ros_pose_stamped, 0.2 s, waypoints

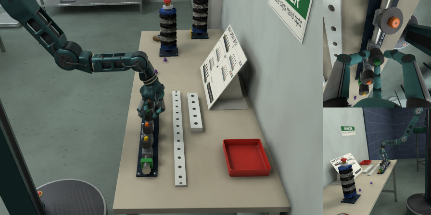R 493 -195 108, -17 12 -98, -79 58 21, 39, tips 0 -29 153, 24 14 152, -24 14 152. Base. Camera 143 -1209 895, 31 75 -58, 92 -40 -3
pose: {position: {x: 0.4925, y: -0.1949, z: 0.1076}, orientation: {x: 0.447, y: -0.888, z: -0.094, w: 0.049}}
gripper: {position: 0.0395}
thumb: {thumb_x: 0.0000, thumb_y: -0.0290, thumb_z: 0.1530}
index: {index_x: 0.0236, index_y: 0.0136, index_z: 0.1524}
middle: {middle_x: -0.0241, middle_y: 0.0139, middle_z: 0.1523}
base: {forward: 0.0000, left: 0.0000, turn_left: 0.000}

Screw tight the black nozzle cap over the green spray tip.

pose: {position: {x: 0.4909, y: -0.1948, z: 0.1071}, orientation: {x: 0.443, y: -0.890, z: -0.094, w: 0.050}}
gripper: {position: 0.0349}
thumb: {thumb_x: 0.0000, thumb_y: -0.0297, thumb_z: 0.1517}
index: {index_x: 0.0196, index_y: 0.0116, index_z: 0.1524}
middle: {middle_x: -0.0201, middle_y: 0.0119, middle_z: 0.1523}
base: {forward: 0.0001, left: 0.0000, turn_left: 0.000}
